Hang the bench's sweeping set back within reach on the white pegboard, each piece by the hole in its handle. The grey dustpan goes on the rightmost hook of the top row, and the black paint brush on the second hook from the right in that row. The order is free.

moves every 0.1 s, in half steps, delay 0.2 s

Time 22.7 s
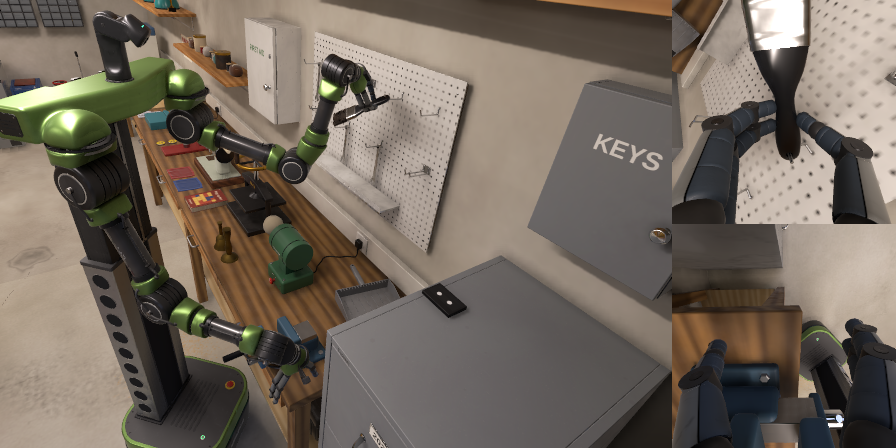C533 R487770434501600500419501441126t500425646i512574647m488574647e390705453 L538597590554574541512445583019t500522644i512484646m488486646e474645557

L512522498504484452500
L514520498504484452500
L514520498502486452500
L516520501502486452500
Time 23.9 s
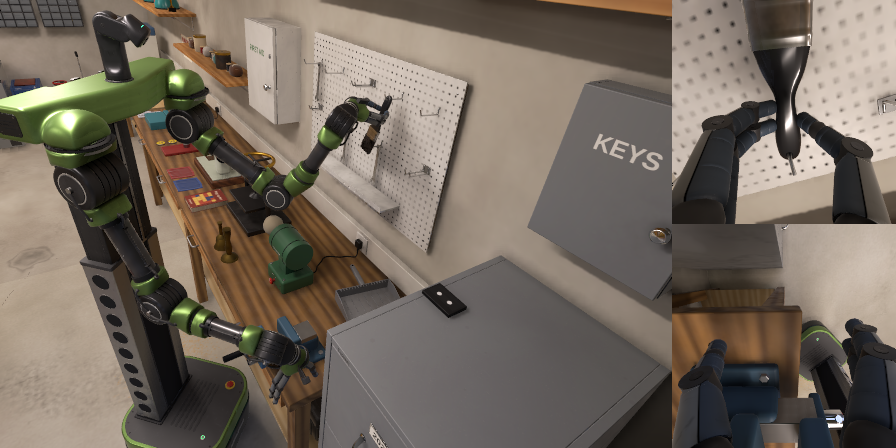C533 R487770434501600500419501441126t500425646i512574647m488574647e390705453 L547604589580520557453462579019t500522644i512485646m488486645e461669554

L502500502
hold
hold
hold
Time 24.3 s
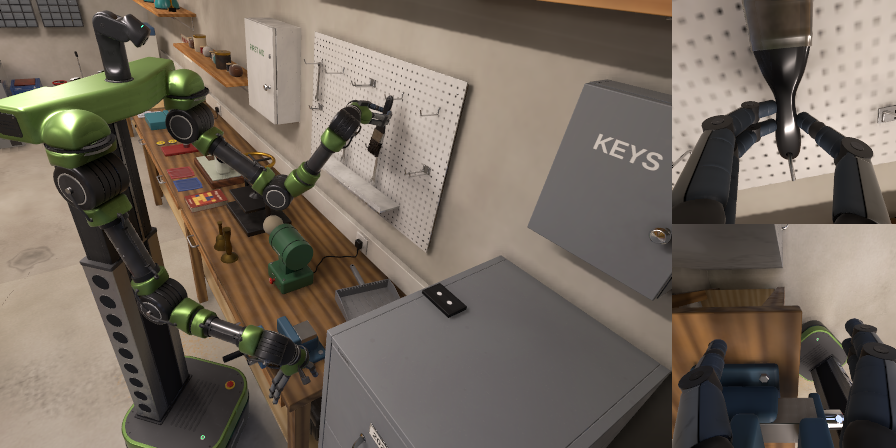C533 R487770434501600500419501441126t500425646i512574647m488574647e390705453 L550605589580516557448470580019t500522644i512485646m488486645e462669554

R497494493490498498500t500508500i500492500m500492500 Lt500486496i500512495m500511496
R496488485481494495500t500512500i500488500m500488500 Lt500501500i500501500m500501500
R494480477467490493500t500511500i500489500m500489500 Lt500501500i500499500m500499500
R493474470459488491500t500510499i500490499m500490499 L496500501t500502500i500497500m500497500
R489468466453488490500t500511500i500489500m500489500 Lt500502500i500496500m500496500
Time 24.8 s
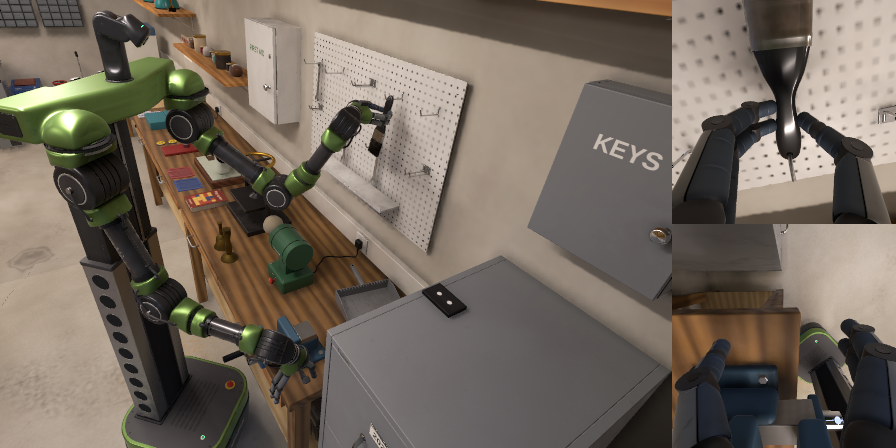C533 R487770433502600496420499441117t500432646i512566647m488566647e390705453 L550605589580516557448470580021t500523645i512484646m488486646e462669554

R488464464449486490500t500511500i500489500m500489500 L494498499t500508500i500489500m500487500
R486460463447486489500t500512500i500488500m500488500 Lt500511500i500486500m500484500
R484460463447486491500t500511500i500489500m500489500 Lt500507500
R483456465447486491500t500511500i500489500m500489500 L490496496i500493500m500492500
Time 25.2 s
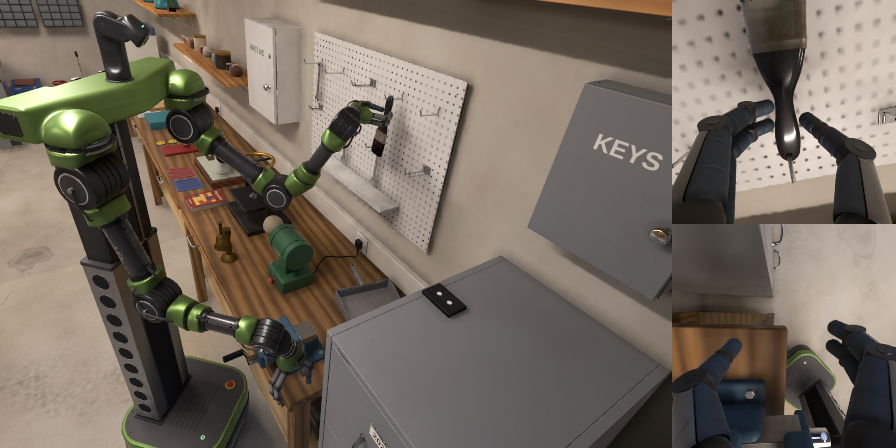C533 R486765428507596474423489437091t500445646i512553647m488553647e385707456 L550605589580517557449470580030t500527645i512479646m488481646e462669554

R483454465448486494500t500511500i500488500m500488500 L481496491
R481452469448486494500t500511500i500488500m500488500 L465496480
R480448470448486494500t500503500i500498500m500498500 L447496467
R480446472446486493500t500513497i500490498m500490498 L428492456
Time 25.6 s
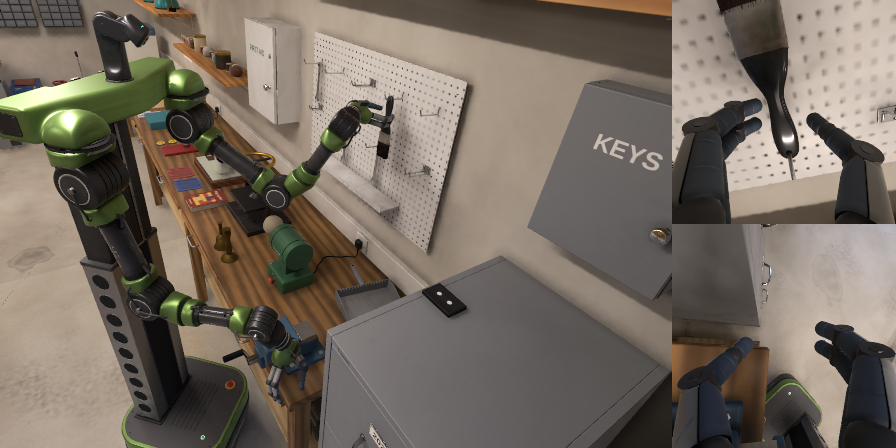C533 R484759422515585449427474436065t500458646i512540647m488540647e378709459 L549605589580517557449470580049t500534645i512468646m488468646e461669554

R480444472446486495500t500502500i500499500m500499500 L416496446500500502500
R480440476446486495500t500512497i500490498m500490498 L425522435498506514500
R479440478448486498500t500499501i500499501m500499501 L441554428497512528500
R481436483448486498500t500508499i500494499m500494499 L460580425500518538500
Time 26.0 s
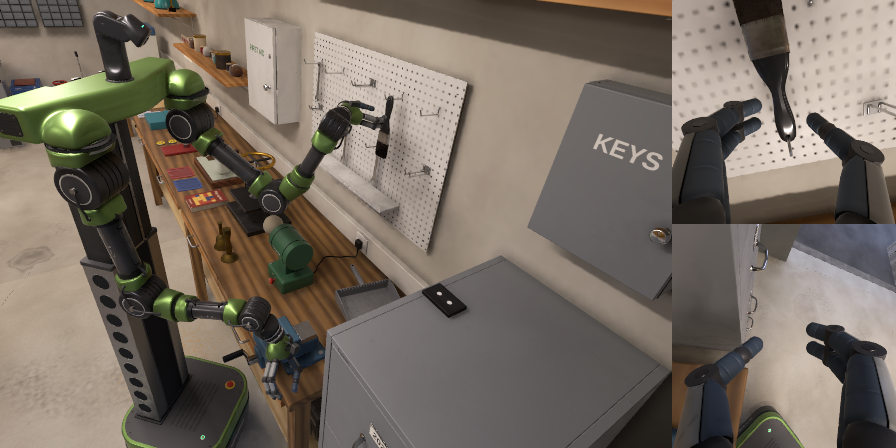C533 R481751416522567429431459440045t500469644i512531646m488531646e372710462 L540604583580517557449470581049t500534645i512468646m488467646e458672550

R482436485447486500500t500496502i500502501m500502501 L468596424505522545500
R484432489447486500500t500497501 L474604425509524546500
R483432491447486500500 L477608427513526545500
R485430495447486500500 L480612434518526541500
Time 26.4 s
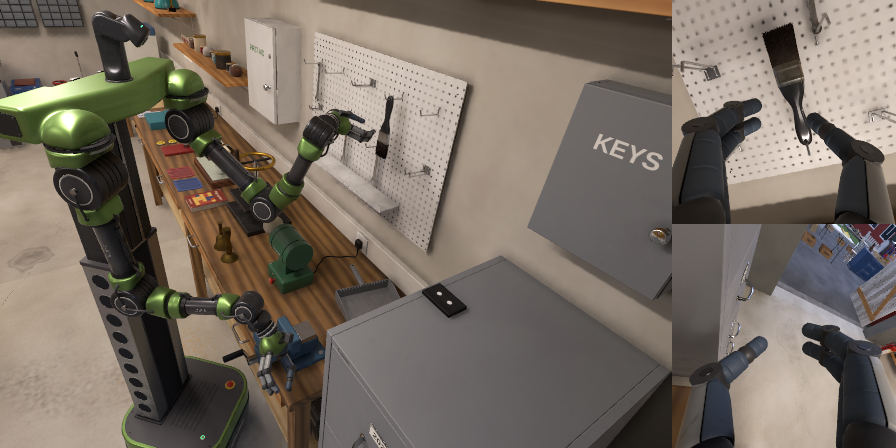C533 R479741413529545415435445448037t500473645i512528646m488528646e365711463 L532615571581530551461463584049t500534645i512468646m488467646e452677545

R486430498447486500500 L482616438522526540500
R488428502447484501500 L487620445524526538500
R489430506447486501500 L490624452524526538500
R490428511445486503500 L493628458524526538500
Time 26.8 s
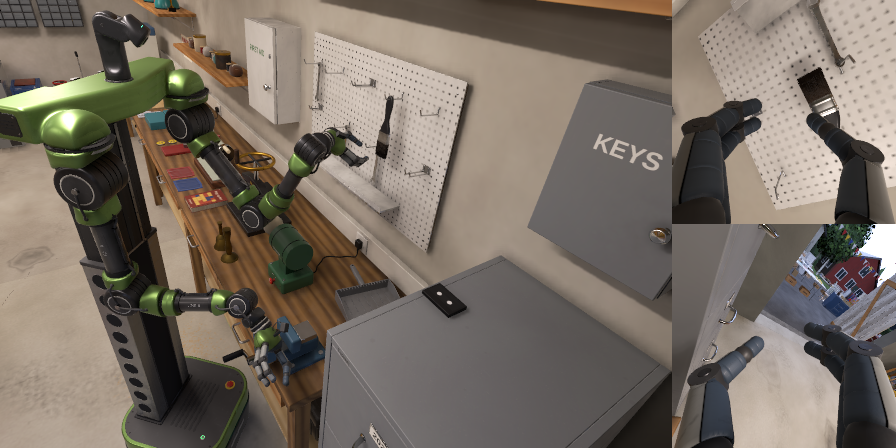C533 R477730411535520409438432461044t500469646i512530647m488530647e360711464 L529632560578545543482449584049t500534645i512468646m488467646e443686543

R493428515447486503500 L494630465524526540500
R495428519447486503500 L497632471523524542500
R496430522447486503500 L498632477523522544500
R498432526447488503500 L499634484521520544500
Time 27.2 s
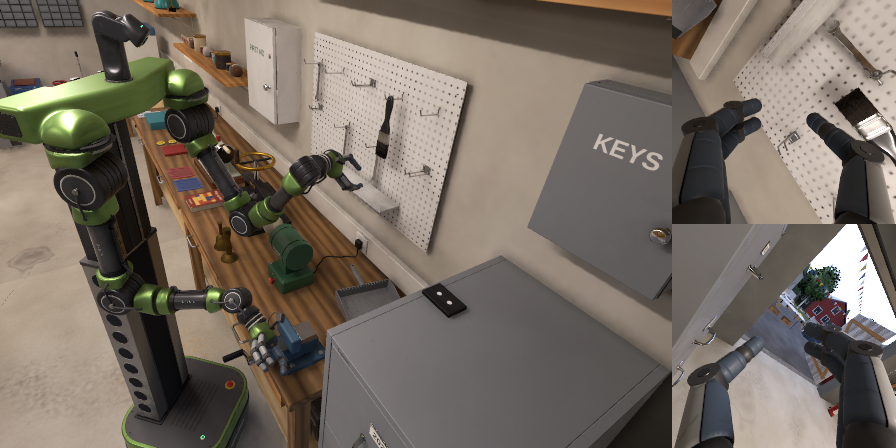C533 R476718412542495410442422477044t500469646i512530647m488530647e355711464 L528652553573555540506437578049t500534645i512468646m488467646e433694546

R501432531447488503500 L500634490519518546500
R503434533447488503500 L501634496517516547500
R504436537446488505500 L504632503517516547500
R507438542446488505500 L506632511514516549500
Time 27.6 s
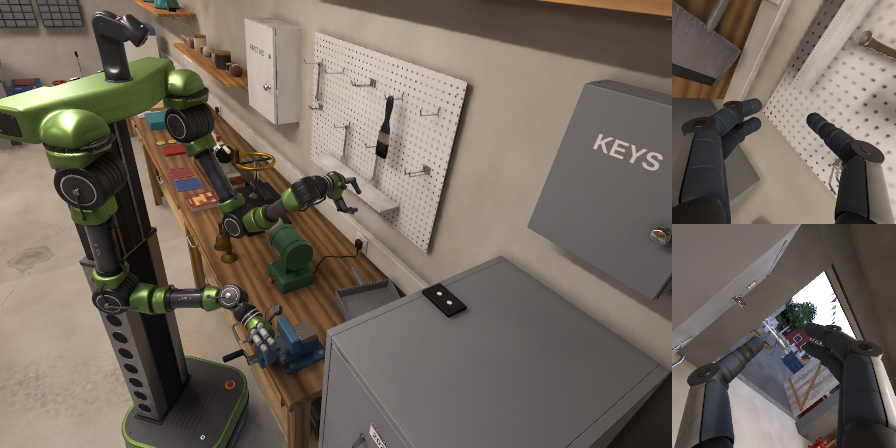C533 R476707416549472418445417496044t500469646i512530647m488530647e352710464 L528673550563567539529432568049t500534645i512468646m488467646e426698549

R509440546446488505500 L509632518514518549500
R510442548446488505500 L514636525510518548500
R512444551446490505500 L519638531508520548500
R516446553446490505500 L528638539503522545500
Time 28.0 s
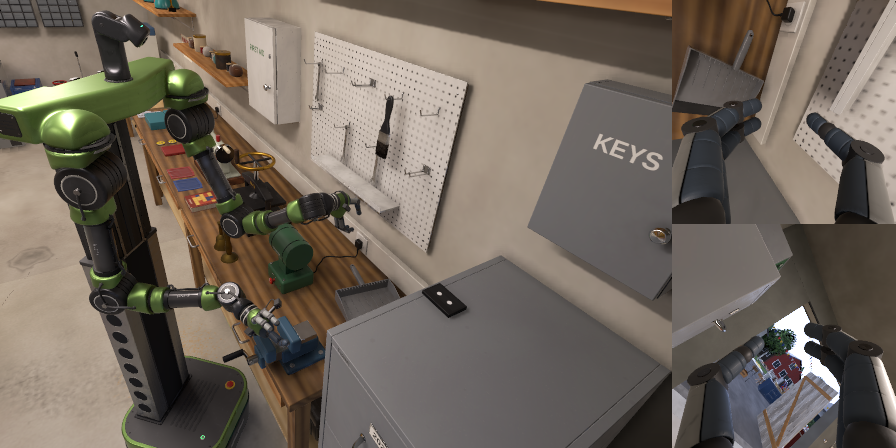C533 R477697422555452432447417516044t500469646i512530647m488530647e350710464 L529694551548578541552438559049t500534645i512468646m488467646e424700552

R517448557446492505500 L535638544499524542500
R521450560444492505500 L541636547491524541500
R520452562445492503500 L545636548488524539500
R524456565445492503500 L545634546480524537500
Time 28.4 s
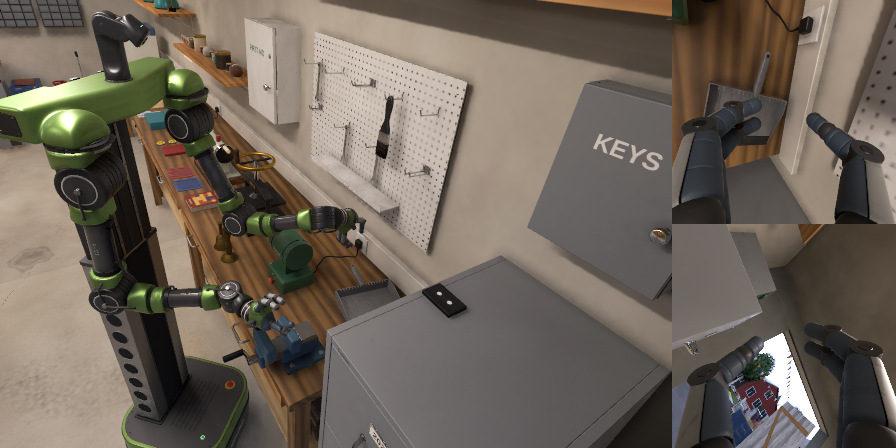C533 R480688431560437451448423536044t500469646i512530647m488530647e350710464 L533716556531586539572451550049t500534645i512468646m488467646e425700555

R524458565447492503500 L544634544476524537500
R526462567446492505500 L536628538470522536500
R527462569446494505500 L529618533468520535500
R529464572447494503500 L518598523469516531500
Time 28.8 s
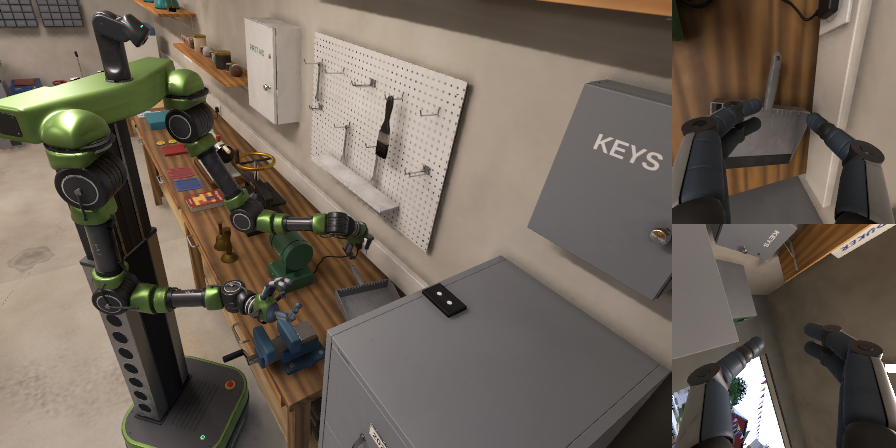C533 R484681441563427474448435555044t500469646i512530647m488530647e352710464 L540737562516594529586472543049t500534645i512468646m488467646e432698560

R531466572445496503500 L510576516473512526500
R533468572445496503500 L503546509481506515500
R533470572445498503500
R535472573445498501500 L498506502
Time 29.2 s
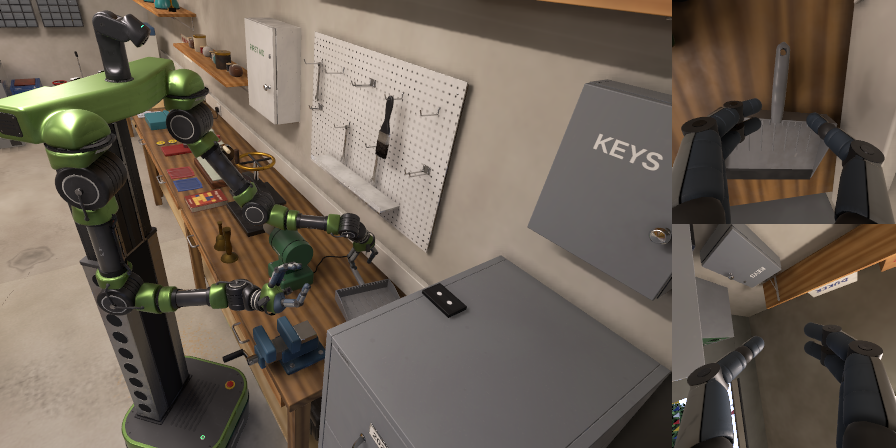C533 R489675452566425497447451570044t500469646i512530647m488530647e356711464 L543755566500599512593495537049t500534645i512468646m488467646e441692564

R534472575445498501500
R536472575445498501500
R536474575447498501500
R534476566453500500500
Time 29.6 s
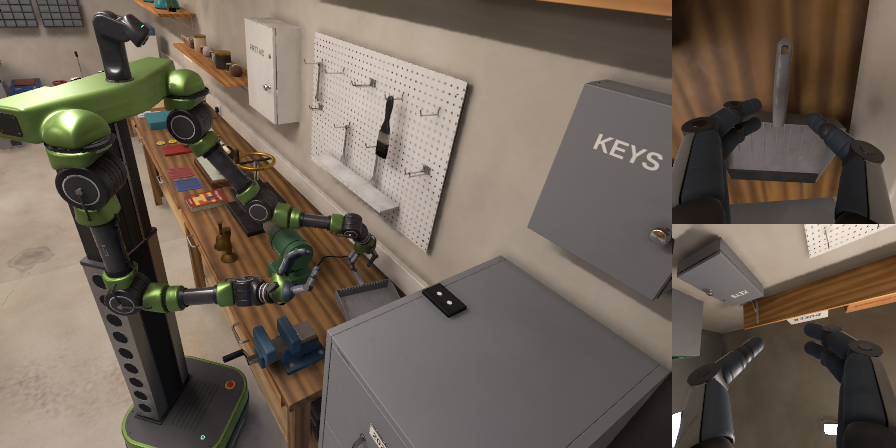C533 R494671464566428520447473580044t500469646i512530647m488530647e361711464 L543758567497600508593500536049t500534645i512468646m488467646e443691565

R527482555460500499500
R516486537
R507492519486500500500
hold
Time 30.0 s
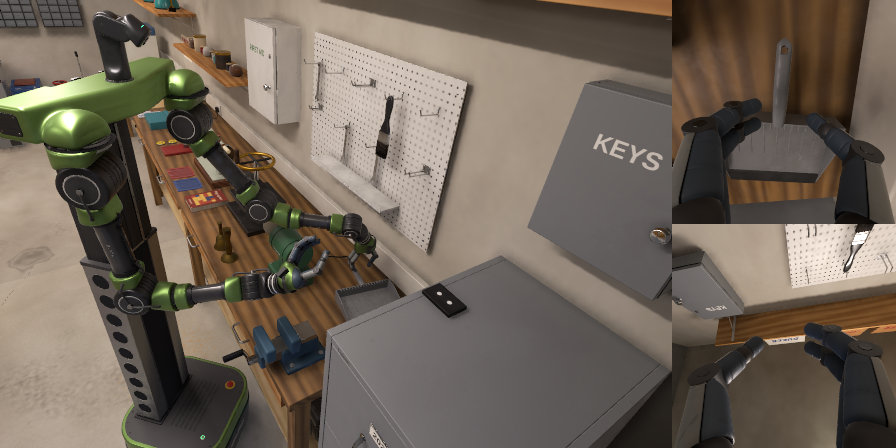C533 R500668475567436538447495584044t500469646i512530647m488530647e367710464 L543758567497600508593500536049t500534645i512468646m488467646e443691565

R498496502498500500500
hold
hold
hold
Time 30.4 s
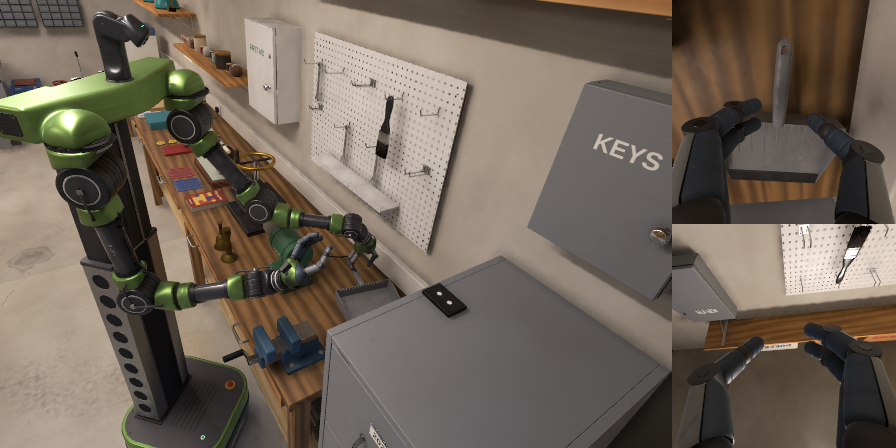C533 R501667478567438542447500585044t500469646i512530647m488530647e369710464 L543758567497600508593500536049t500534645i512468646m488467646e443691565

hold
R494498499
hold
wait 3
L495510503t500496500i500503500m500503500
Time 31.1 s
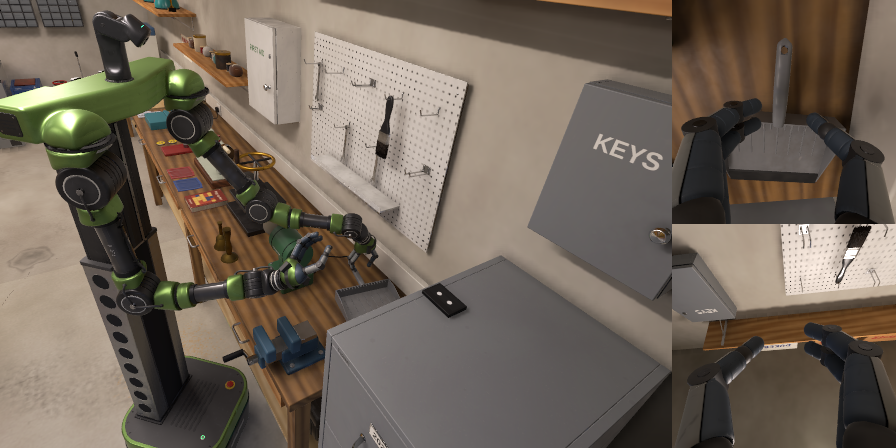C533 R501667478567438542447500585044t500469646i512530647m488530647e368710464 L543758567497600508593500536049t500534645i512468646m488467646e443691565

L493522505500500502500m500502500
L488538510t500487498i500510499m500510499
L488550512t500498500i500502500m500502500
L486558512t500489498i500509499m500509499
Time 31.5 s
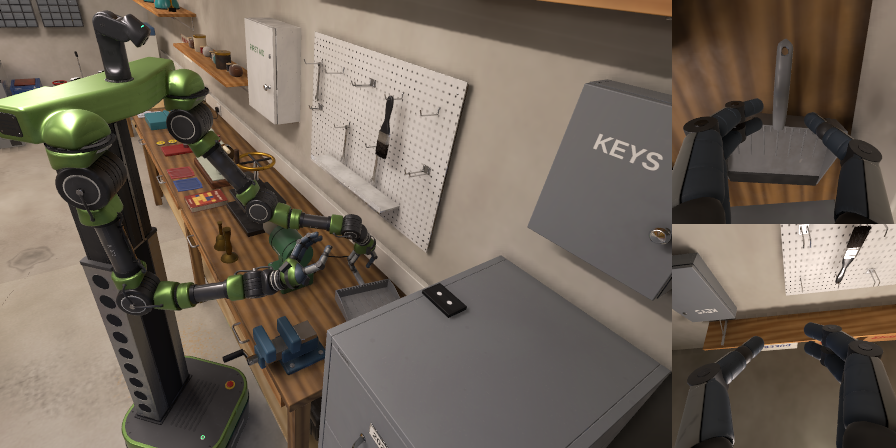C533 R501667478567438542447500585044t500469646i512530647m488530647e368710464 L543760567497600508593500536044t500531645i512470646m488469646e443691565

L488562512t500505501i500497501m500498501
L490556509
L493546507500498500500
L493530503
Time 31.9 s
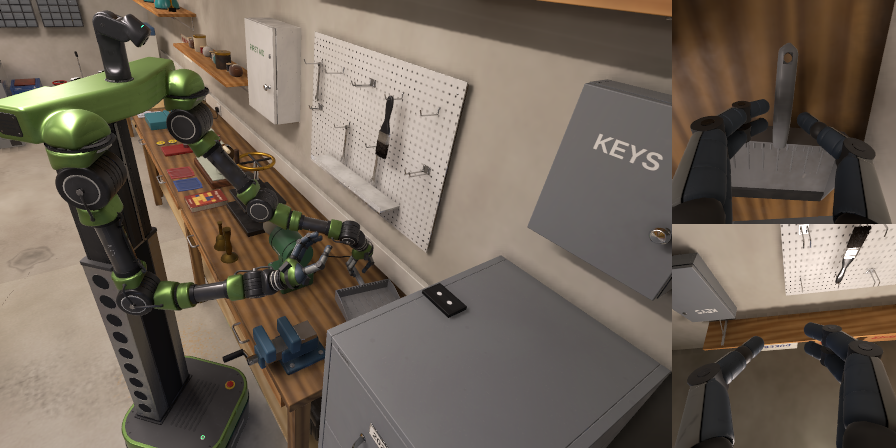C533 R501667478567438542447500585044t500469646i512530647m488530647e368710464 L541769569496600508593501536034t500525644i512475646m488474646e443690566

L496514501
hold
hold
hold
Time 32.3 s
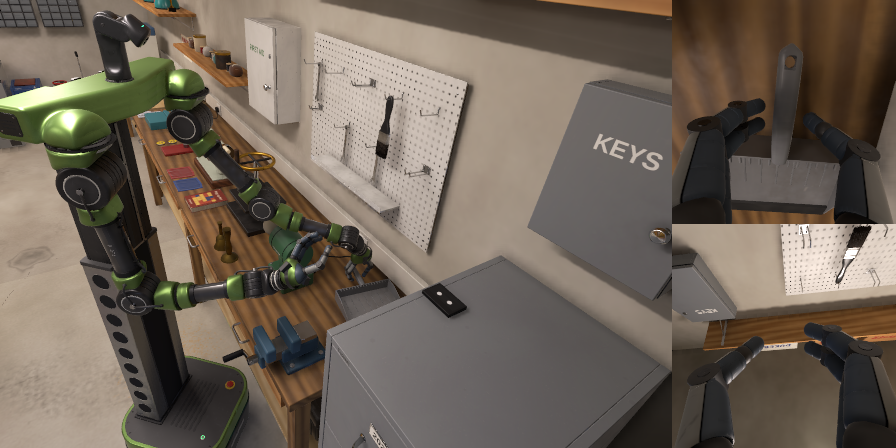C533 R501667478567438542447500585044t500469646i512530647m488530647e368710464 L541774570496600508593501537042t500530645i512471647m488471647e445689566

Lt500496500i500505500m500504500
L498500500m500505500
Lt500496500i500505500m500505500
Lt500496500i500505500m500505500
Lt500496500i500505500m500505500
Lt500496500i500505500m500505500
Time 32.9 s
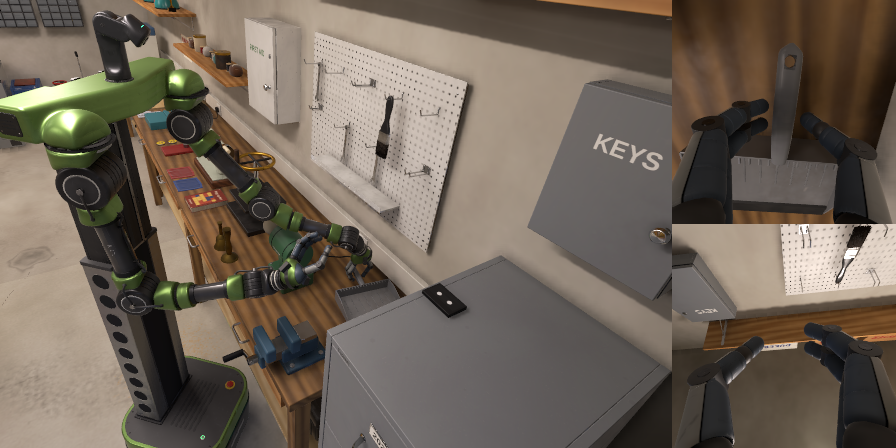C533 R501667478567438542447500585044t500469646i512530647m488530647e368710464 L541774570496600508593501537034t500527645i512476647m488475647e445689566

Lt500496500i500505500m500505500
Lt500496500i500505500m500505500
Lt500496500i500506500m500505500
Lt500496501i500506500m500505500
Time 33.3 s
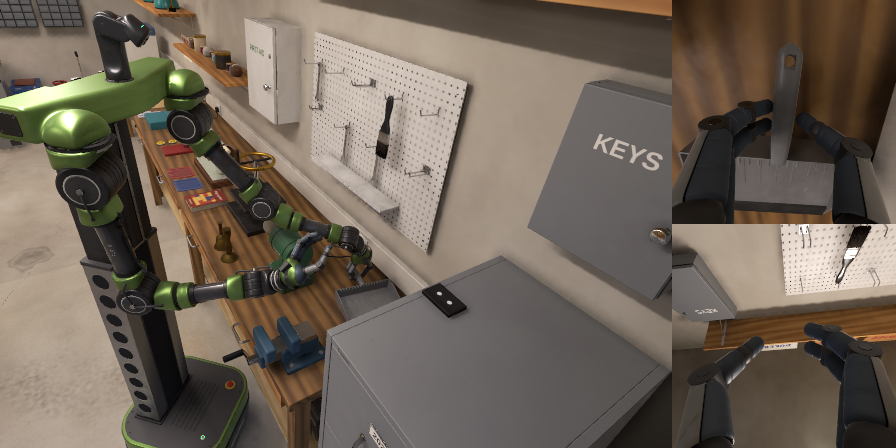C533 R501667478567438542447500585044t500469646i512530647m488530647e368710464 L541774570496600508593501537024t500522645i512481647m488481647e446689566

Lt500496499i500504499m500504499
Lt500485494i500512495m500511496
Lt500475487i500519491m500519491
Lt500472485i500522489m500522490
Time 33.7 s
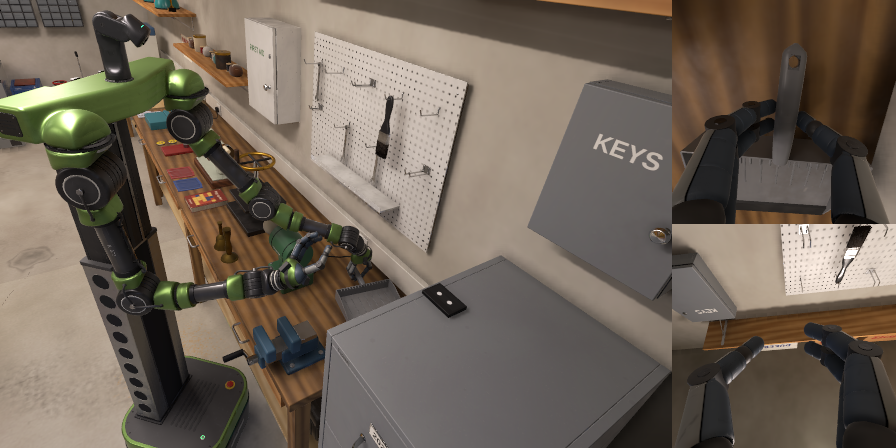C533 R501667478567438542447500585044t500469646i512530647m488530647e368710464 L541774570496600508593501537018t500520646i512485647m488484647e446689566

Lt500472485i500523489m500523489
Lt500473486m500523490
hold
L496492499
L496482497504502499500
L495468495510504502500
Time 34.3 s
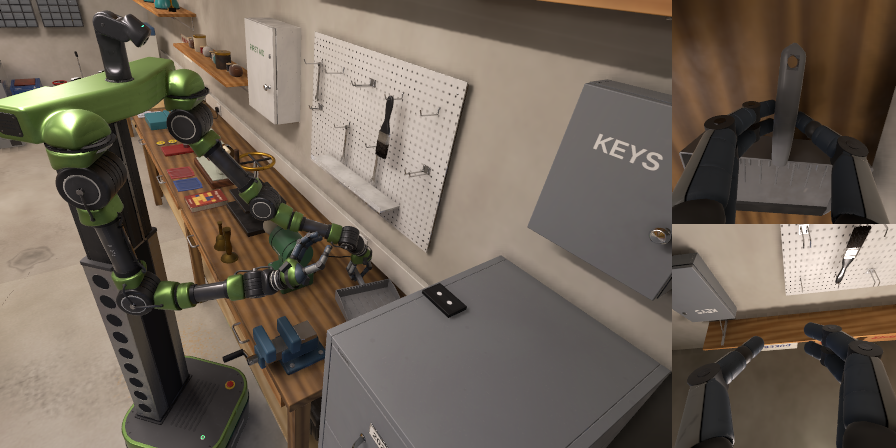C533 R501667478567438542447500585044t500469646i512530647m488530647e368710464 L541774570496600508593501537016t500518644i512485647m488485646e446689566

L495452491516506503500
L494436487519508505500
R496498497 L495418483525510506500
L494404477531512509500
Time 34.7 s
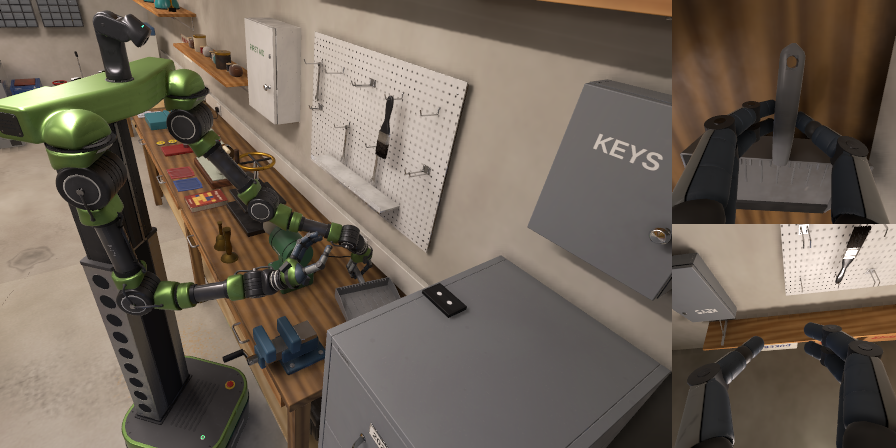C533 R501667478567438542447500585044t500469646i512530647m488530647e368710464 L541770569495599513594500535016t500518645i512485647m488485646e444690565

L493390470537514510500
L494382465540514513500
L495380457545516511500
L496380451547516512500
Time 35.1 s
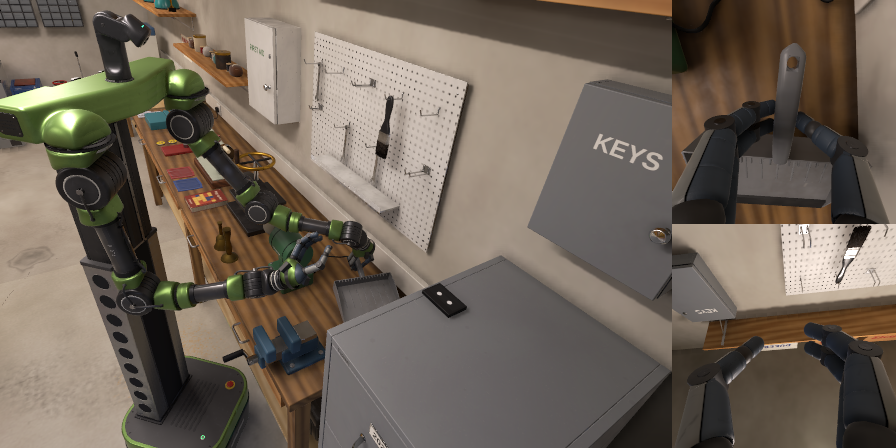C533 R501667478567438542447500585044t500469646i512530647m488530647e368710464 L540756566492595529596500529016t500518644i512485646m488485647e443690561

L497386447547516510500
L497392445549516510500
L499400441549518508500
L500408439547518508500
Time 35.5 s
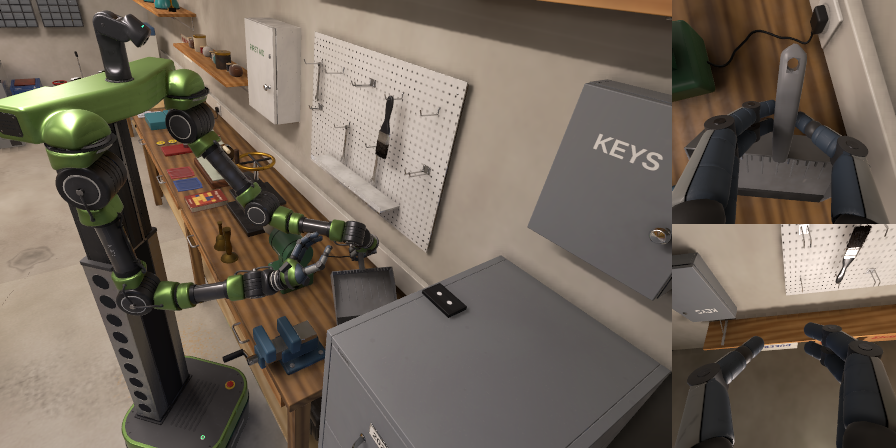C533 R501667478567438542447500585044t500469646i512530647m488530647e368710464 L540738560489585552598499521016t500518644i512485646m488485647e445687553

L499406443538520506500
L500398449524524504500
L495382459510528500500
L492368464500534498500
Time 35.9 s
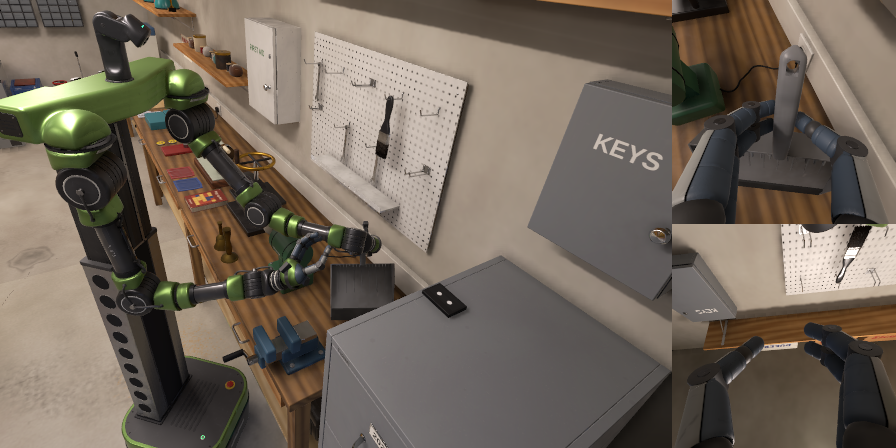C533 R501667478567438542447500585044t500469646i512530647m488530647e368710464 L540723551492569572599500511016t500517644i512485646m488485647e447682545

L485360467497538495500
L485356467499542494500
L487356466504544490500m500524489
L494356463508544487500
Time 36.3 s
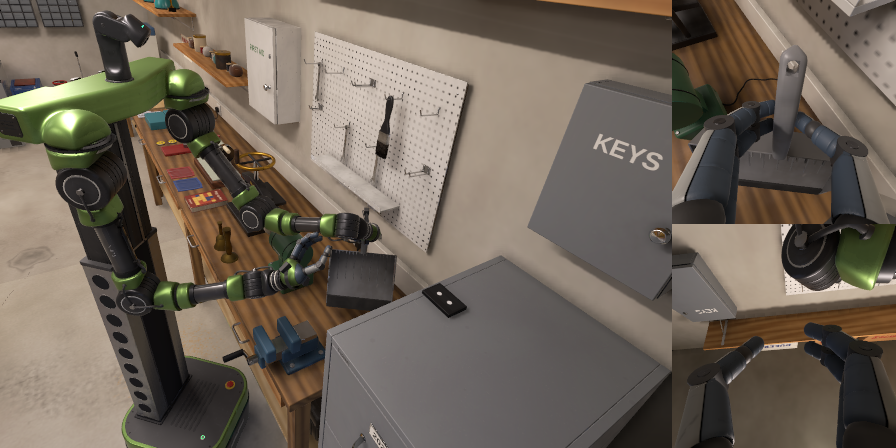C533 R501667478567438542447500585044t500469646i512530647m488530647e368710464 L540703545506568573600499493016t500517644i512485646m488485647e443685543

L502360460513544484500
L512362461517542483500
L521362461519540481500
L525362461521536481500
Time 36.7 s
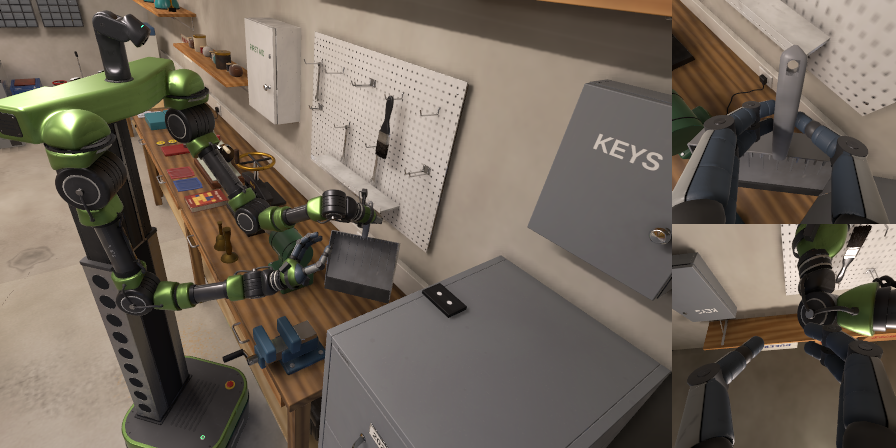C533 R501667478567438542447500585044t500469646i512530647m488530647e368710464 L540682539528563572595493469015t500517644i512485646m488485647e440687542

L523362461521530483500
L519362460521524485500
L504360462520518489500
R497500504 L491358466517512495500
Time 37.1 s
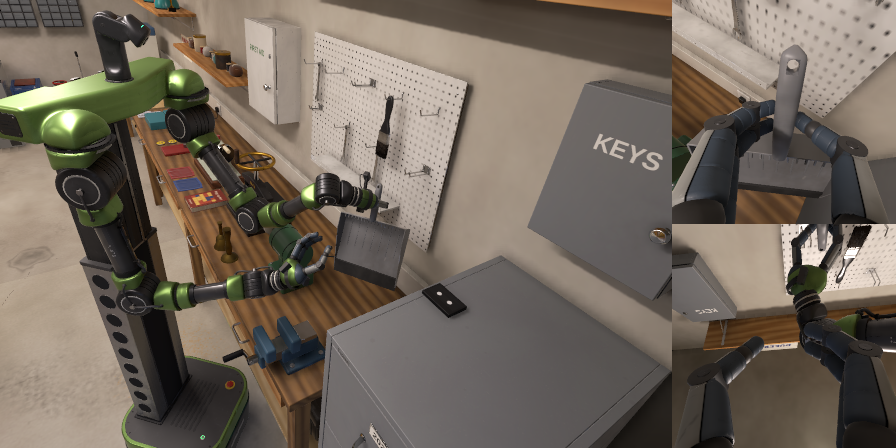C533 R501667478567438542447500585044t500469646i512530647m488530647e368710464 L545661533547552572586489451015t500517644i512485646m488485647e442684538

R505512521495496503500 L472358471514508500500
R514528541489492504500 L457360477509504506500
R524548567482486509500 L445364479505502509500
R531564584478484513500 L436366483500502512500
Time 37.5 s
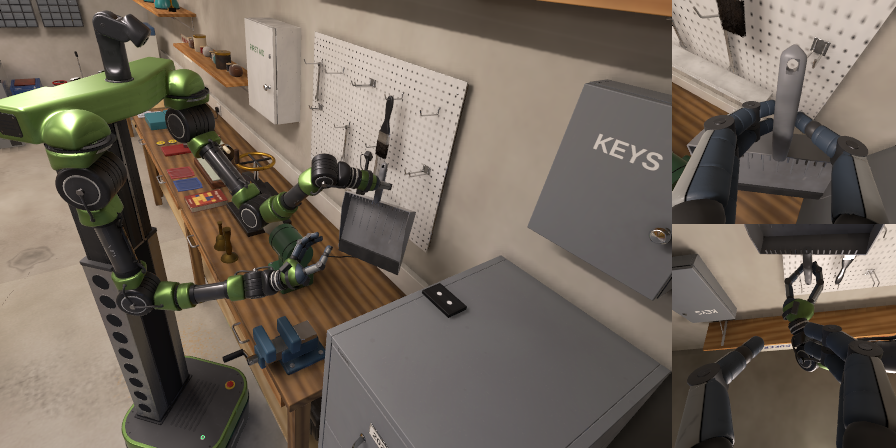C533 R502668479567439543446500584044t500469646i512530647m488530647e368710464 L544639528553543573583492444015t500517644i512485646m488485647e446677532

R535576597475482516500 L432368485498502514500
R538580603475482516500 L429372486496502513500t500474487m500524488
R543572608477480515500 L435384487494504511500
R550558614482480509500 L445402489492504509500
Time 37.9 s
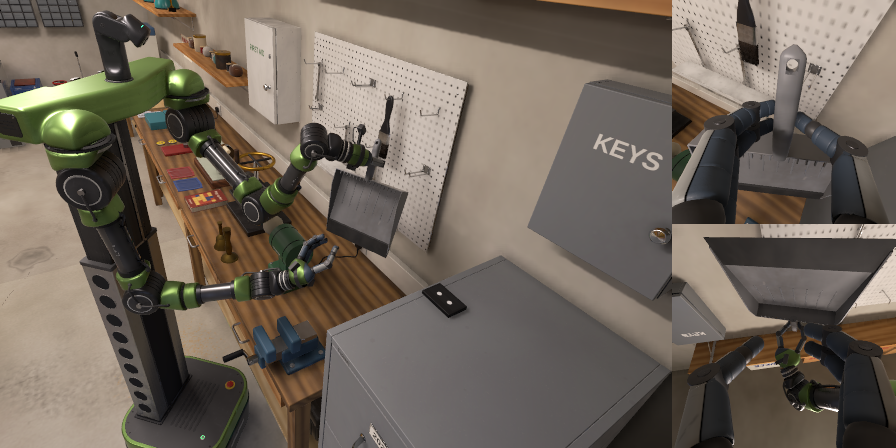C533 R507678491566449555439506579044t500469646i512530647m488530647e372710465 L535619525552546572582498443015t500517644i512485646m488485647e450666524

R560534617491482505500 L462434494
R570516619498486500500
R578500616505490495500
R585492615509494493500
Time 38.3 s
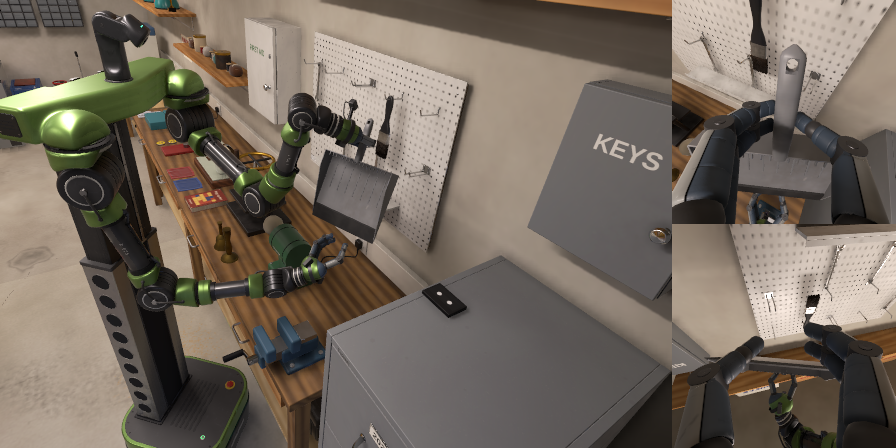C533 R515687509562457565431509572044t500469646i512530647m488530647e381708468 L527605523551551570581500441015t500518644i512485646m488485647e453654518

R585484613516502490500
R581478611518510489500
R563474595522520487500
R544474576522530489500 L494496501500500502500
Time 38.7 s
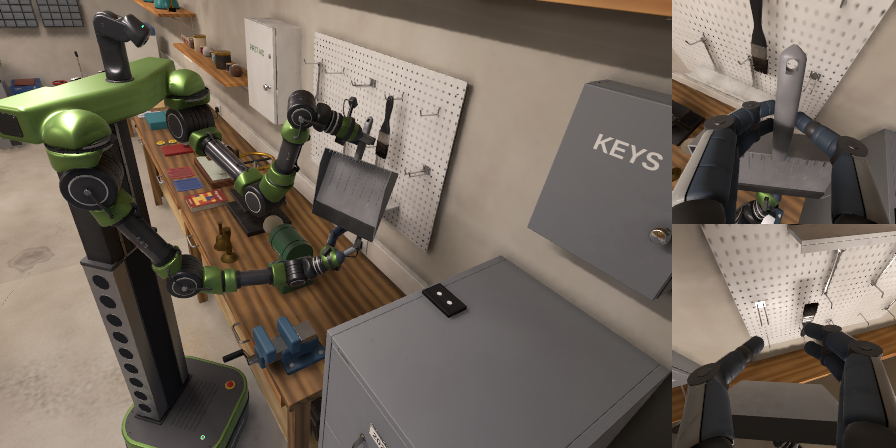C533 R528686526559450564430508571044t500469646i512530647m488530647e399702476 L527604523551551570581500441015t500518644i512485646m488485647e454653518

R521480548519532493500
R506488523517532497500
R497494508
hold
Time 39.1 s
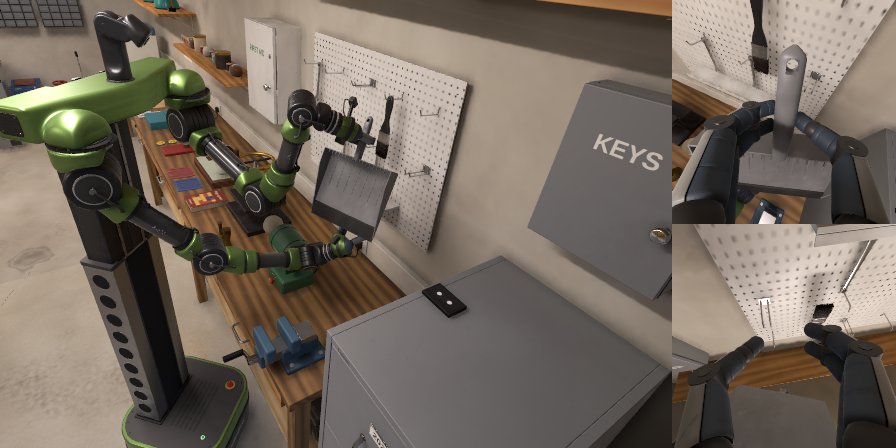C533 R536682538563440549441503580044t500469646i512530647m488530647e414690488 L527604523550551570581500441015t500518644i512485646m488485647e454653517

L496498497
hold
hold
hold
